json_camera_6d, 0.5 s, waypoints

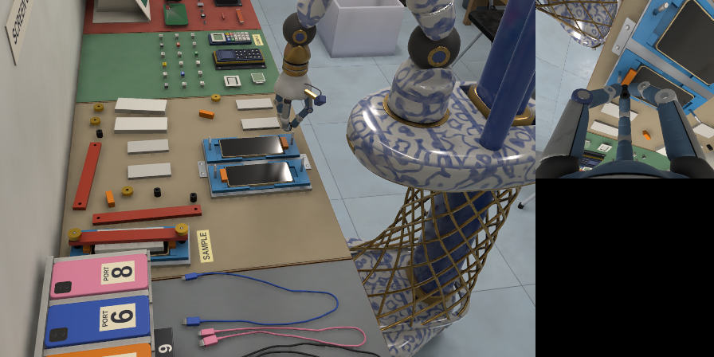R 53 -138 1388, -7 75 66, -98 8 -19, 10, tips 0 -13 146, 12 7 146, -11 6 146. Base. Camera 892, 7 -75 -66
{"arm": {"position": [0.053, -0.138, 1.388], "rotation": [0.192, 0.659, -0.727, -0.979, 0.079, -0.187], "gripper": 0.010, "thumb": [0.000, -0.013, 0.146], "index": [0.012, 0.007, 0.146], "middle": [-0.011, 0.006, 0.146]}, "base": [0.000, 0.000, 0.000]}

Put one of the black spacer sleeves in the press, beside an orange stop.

{"arm": {"position": [0.054, -0.138, 1.387], "rotation": [0.189, 0.659, -0.728, -0.980, 0.074, -0.187], "gripper": 0.000, "thumb": [0.000, -0.003, 0.141], "index": [0.000, -0.001, 0.138], "middle": [0.001, -0.001, 0.139]}, "base": [-0.010, 0.001, 0.000]}
